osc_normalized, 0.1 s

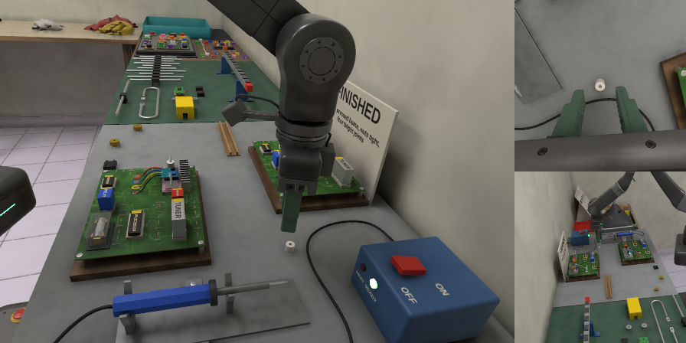R 634 54 70, 0 0 -100, -3 100 0, 34. Base. Camera 613 -329 361, -7 86 -51, 99 12 7

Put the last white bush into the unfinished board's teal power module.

[0.000, 0.000, 0.000, 0.000, 0.000, 0.000, 0.38, 0.000, 0.000, 0.000]
